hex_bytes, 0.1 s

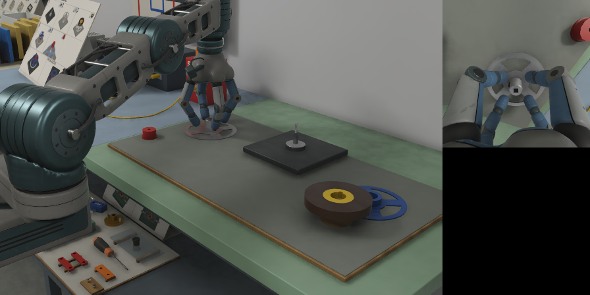R -25 416 1194, 0 100 0, -36 0 93, 48, tips 0 -34 157, 34 0 157, 0 34 157, -34 0 157. Base. Camera 1308, 0 38 92, 100 0 0

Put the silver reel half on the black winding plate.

800800800800800800BD18007E580D8358008198008458197BB800819800800800
